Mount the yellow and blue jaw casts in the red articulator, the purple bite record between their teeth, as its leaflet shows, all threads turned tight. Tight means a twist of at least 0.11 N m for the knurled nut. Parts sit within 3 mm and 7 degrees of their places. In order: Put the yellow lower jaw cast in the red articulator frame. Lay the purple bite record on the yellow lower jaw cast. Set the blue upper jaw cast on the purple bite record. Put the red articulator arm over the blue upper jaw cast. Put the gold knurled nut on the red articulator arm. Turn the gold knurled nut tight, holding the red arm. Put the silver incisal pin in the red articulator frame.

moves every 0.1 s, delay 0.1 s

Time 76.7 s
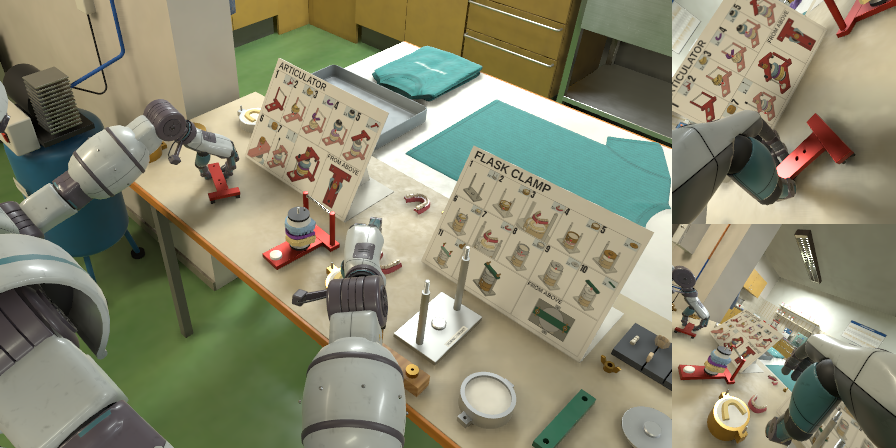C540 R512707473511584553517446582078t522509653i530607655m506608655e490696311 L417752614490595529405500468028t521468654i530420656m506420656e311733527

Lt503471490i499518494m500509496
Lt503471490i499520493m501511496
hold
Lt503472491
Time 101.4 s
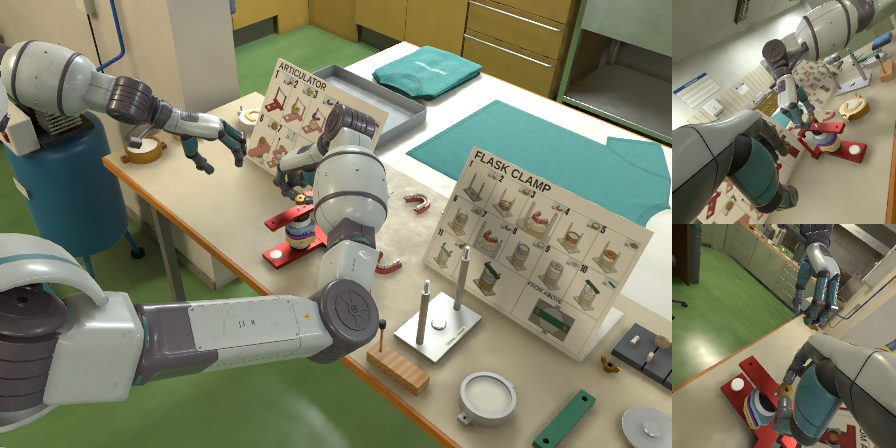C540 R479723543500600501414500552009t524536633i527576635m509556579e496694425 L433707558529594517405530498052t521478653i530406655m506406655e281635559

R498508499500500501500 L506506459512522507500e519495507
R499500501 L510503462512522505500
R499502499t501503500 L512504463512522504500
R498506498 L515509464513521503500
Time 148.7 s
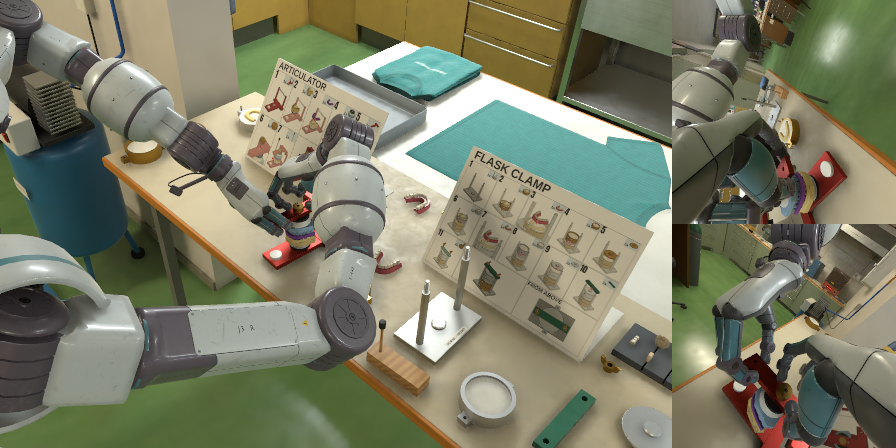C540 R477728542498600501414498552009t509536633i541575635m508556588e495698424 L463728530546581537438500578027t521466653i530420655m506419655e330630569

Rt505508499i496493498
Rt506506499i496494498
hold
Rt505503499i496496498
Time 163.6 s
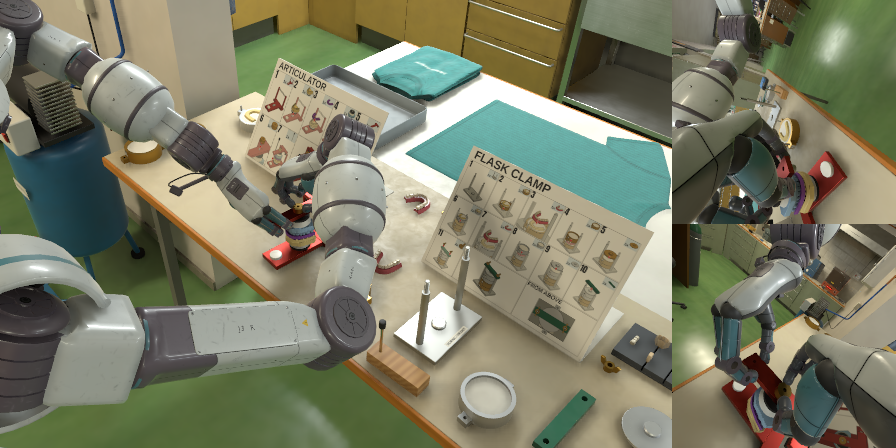C540 R478729543498600501414498552010t523535634i526576636m508556588e495698424 L463728530546581537438500578027t521466653i530419655m506419654e330630569

Rt498498499i503503499
Rt492500500i508500500
Rt487503500i513496500
Rt487505500i511494500
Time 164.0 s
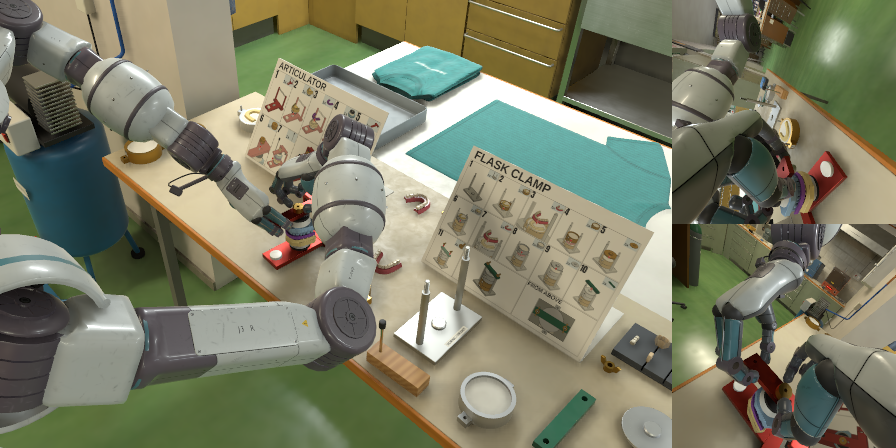C540 R477728542498600501414498552014t521533633i530580635m508556588e495698424 L463728530546581537438500578027t521466653i530419655m506419654e330630569

Rt493505500i506494500
Rt500506500i500494500
Rt504507499i496493498
Rt505507499i496493498
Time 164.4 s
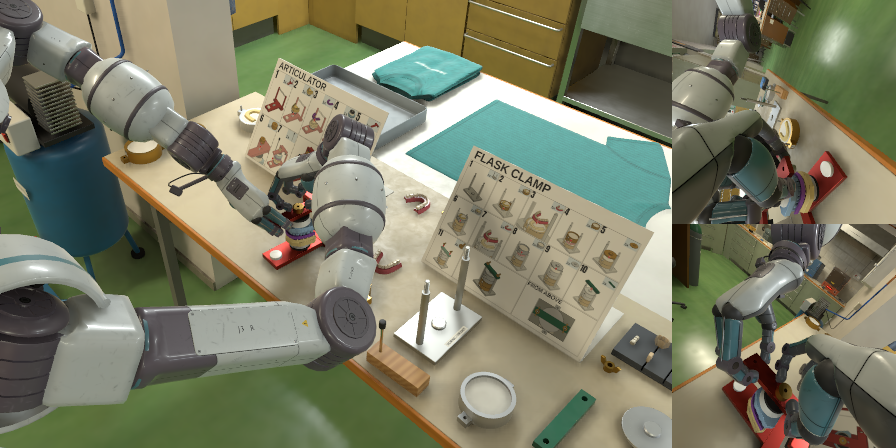C540 R477729542498600501414498552005t510539634i541573635m508556588e495698424 L463728530546581537438500578027t521466653i530419655m506419654e330630569

Rt505504499i496495498
Rt506503499i496496498
Rt507502499i495497498
Rt508502499i495497498
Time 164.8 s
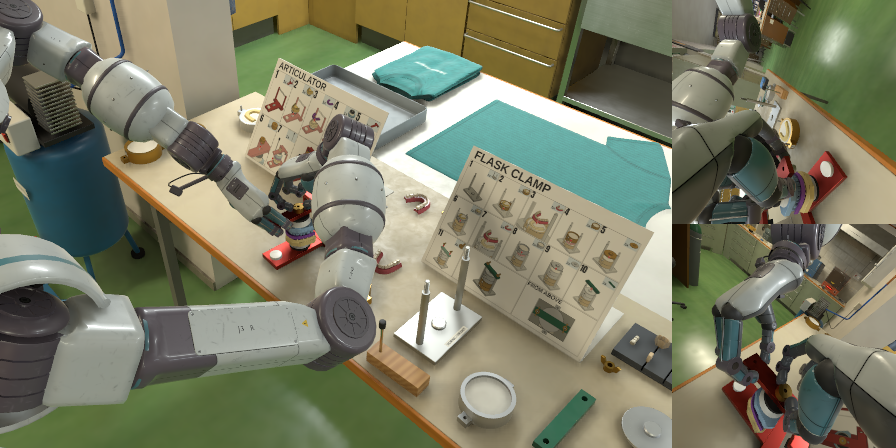C540 R477728542498600501414498552003t512540634i538572636m508556588e495698424 L463728530546581537438500578027t521466653i530419655m506419654e330630569

Rt508503498i494497497
Rt509503498i494497497
Rt509504498i494496498
Rt508504498i495496498
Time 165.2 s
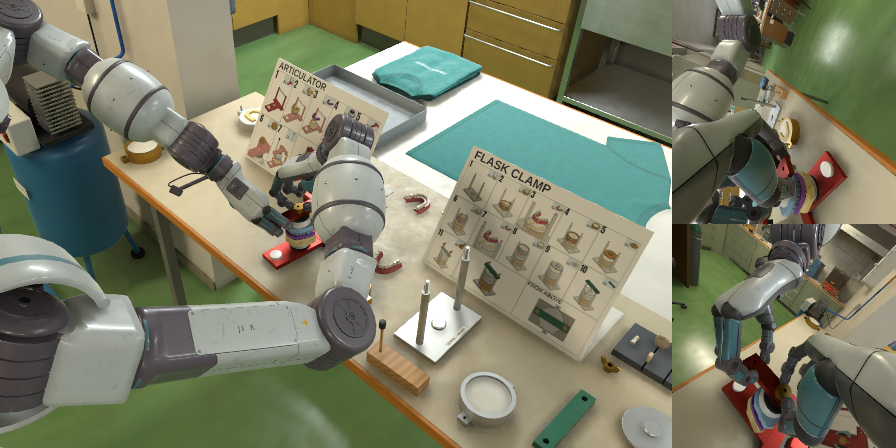C540 R477729542498600501414498552008t518537634i532575636m508556588e495698424 L463728530546581536438500578027t521466653i530419655m506419654e330630569

hold
Rt504503498i499497498
Rt503500499i500502499
Rt503497500i501505500
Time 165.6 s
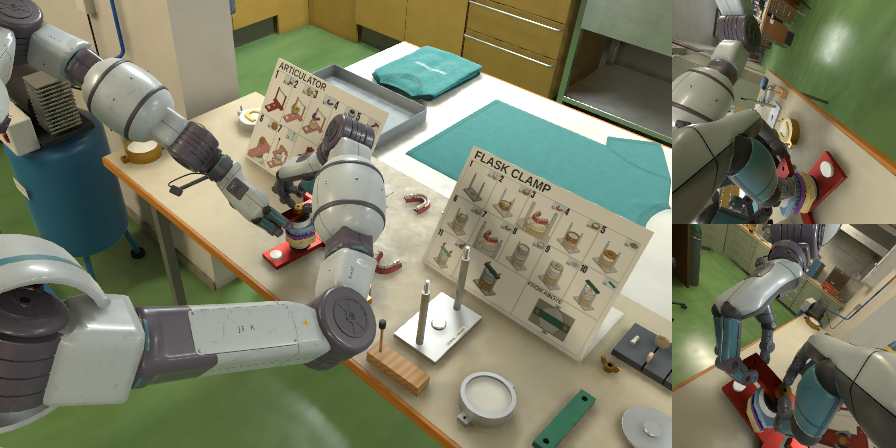C540 R478729543498600501414498552010t522536634i526576635m508556588e495698424 L464728530546581536438500578027t521466653i530419655m506419654e330630569

R499500499
Ri500502500
hold
hold
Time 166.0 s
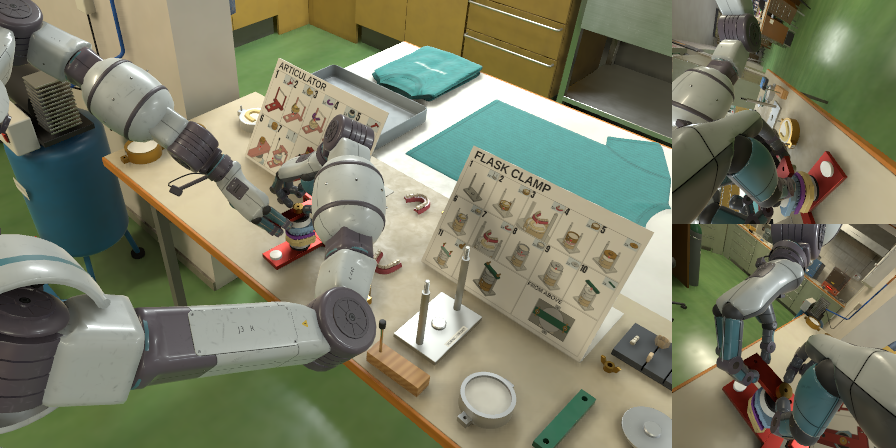C540 R477729542498600501414498552015t525533634i527580635m508556588e495698424 L463728530546581537438500578027t521466653i530419655m506419654e330630569

hold
Rt499500500i499502500m500499503
Rt499500499i499503500m500499505
hold
Rt499501499i500495500
Ri501495500
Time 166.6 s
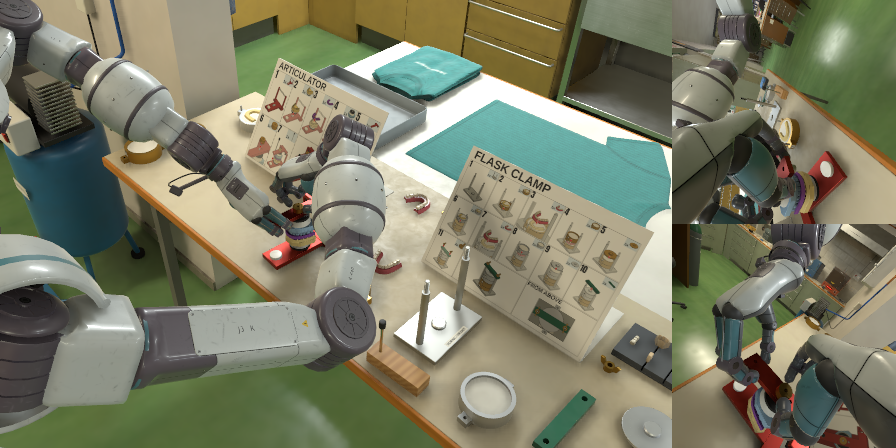C540 R477729542498600501414498552016t524533633i526583635m508555592e495698424 L463728530546581537438500578027t521466653i530420655m506419654e330630569

Ri501495500
Ri500495500
Ri500495500
Rt500501500i500499499
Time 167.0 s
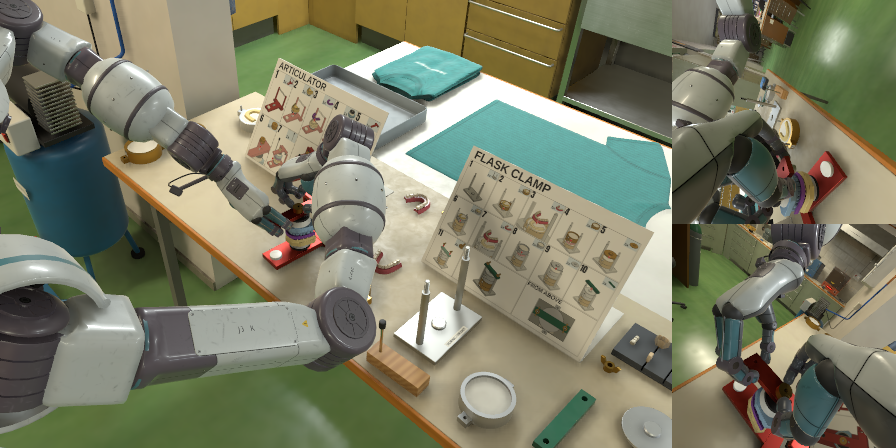C540 R477729542498600501414498552012t524533633i526576636m508555592e495698424 L463728530546581537438500578027t521466653i530419655m506419654e330630569

Rt501504499i501498498m500500497
Rt501505499i501497498m500499496
Ri501496498
Rm500500496
Rm500500496
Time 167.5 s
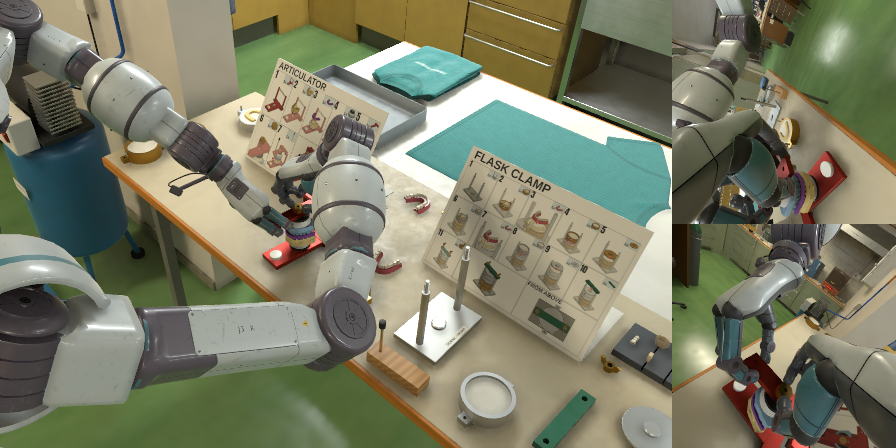C540 R477729542498600501414498552010t524535633i527577635m509554589e495698424 L463728530546581537438500578027t521466653i530420655m506419654e330630569

Rm500500496
Rm500500496
hold
Rm500500496
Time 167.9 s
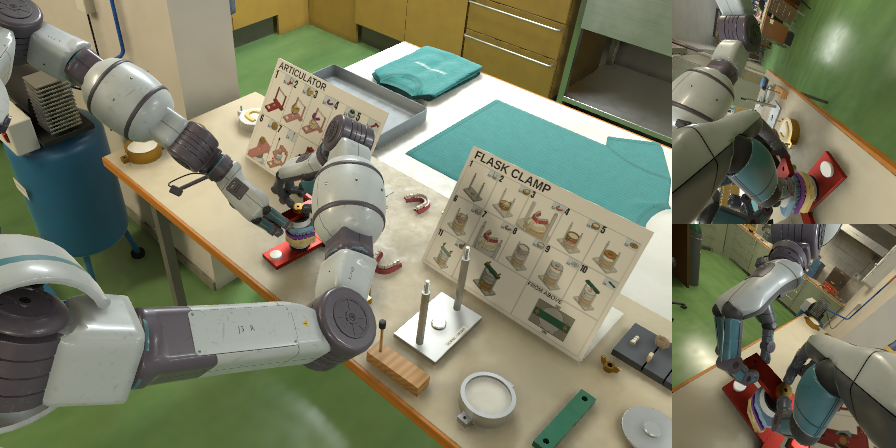C540 R477729542498600501414498552010t524535633i527577635m509554584e495698424 L463728530546581537438500578027t521466653i530420655m506419654e330630569

hold
Rm500501497
hold
hold
